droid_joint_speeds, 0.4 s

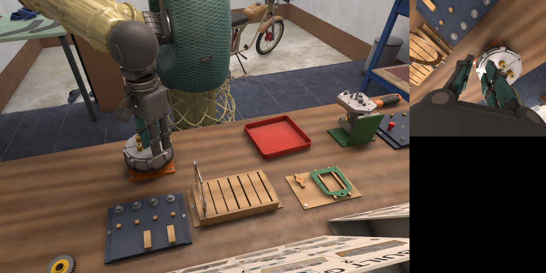R joints 135 41 45 92 -57 -79 -84, 787 -301 123, 0 0 -100, -88 -47 -1, 28. Torso joints 456. Base. Camera 1266 -308 529, -73 20 -65, 29 96 -4

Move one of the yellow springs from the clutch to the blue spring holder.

[0.39, 0.06, -0.33, 0.42, 0.10, 0.16, 1.72, 0.75, 0.000, 0.000, 0.000, 0.000]
